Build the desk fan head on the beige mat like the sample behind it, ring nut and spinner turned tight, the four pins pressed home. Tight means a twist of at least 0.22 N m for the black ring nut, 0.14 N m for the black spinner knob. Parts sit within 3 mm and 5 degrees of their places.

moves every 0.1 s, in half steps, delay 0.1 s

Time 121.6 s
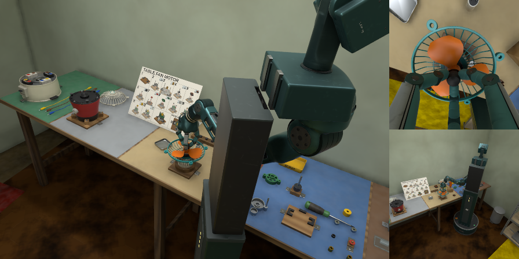C534 R506703513500600500578500438021t500480652i516509652m484509651e553665449

R500500502498406499500t500498500i501501500m499501500
R500500500498390500500t500498500i501501500m498501500
R500500500499386502500t500497500i502501500m498501500
R500500500500386502500
R500498500500392500500t500503501i497498501m503498501
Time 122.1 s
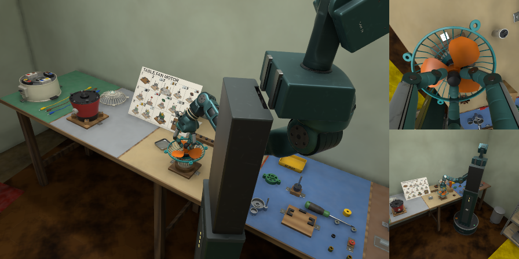C534 R505703513500600500598500519027t500477652i518511652m481511652e553658457

R500498500500404500500t500503501m503498501
R498498500498416500500t500504500i496498500m503498500
R500500500498436500500t500501500i498499499
R500500498500462500500t500508496i489493493m511493494
R500500498500500500500t500516492i479488487m521488487
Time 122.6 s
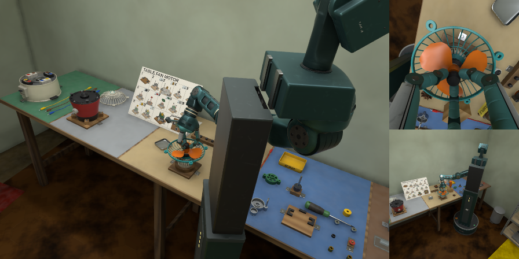C534 R505702513500600500560500580022t500479653i516509653m483510653e547637469

R500500498500538500500m519489489
R500498498500564500500t500515492i479488487m520489488
R500498498500580500500t500518491i477486485m523487485
R500498498500596500500t500520490i476486483m524486484
R500498498502610500500t500518491i478487485m522487486
